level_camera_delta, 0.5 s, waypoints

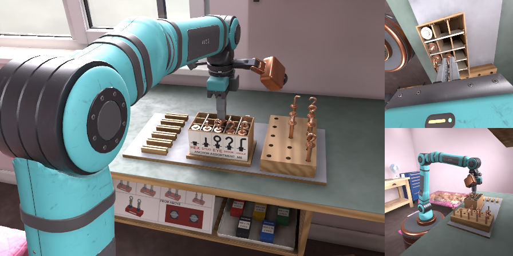R 51 473 833, 0 100 0, 31 0 95, 6. Base. Camera 613, -3 53 85, 100 6 0

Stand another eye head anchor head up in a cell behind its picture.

R500512500500499499494 B500500500
